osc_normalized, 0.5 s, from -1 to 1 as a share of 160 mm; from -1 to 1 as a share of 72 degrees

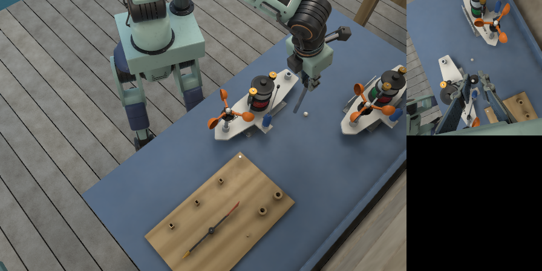R 427 351 273, -8 33 -94, 97 24 1, 19. Base. Camera 867 -96 1004, -45 15 -88, 31 95 0

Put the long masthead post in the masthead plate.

[-0.639, 0.293, -0.029, -0.002, -0.001, 0.088, 1.00, 0.000, 0.000, 0.000]
